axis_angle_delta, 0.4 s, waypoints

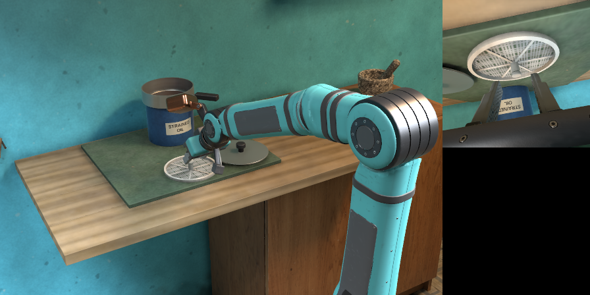R 626 260 65, 65 30 -70, -41 91 0, 44. Base. Camera -861 366 827, 89 -11 -44, -14 -99 -4

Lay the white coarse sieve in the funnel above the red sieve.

position: 2.5 1.2 -2.7
base: 0.0 0.0 0.0
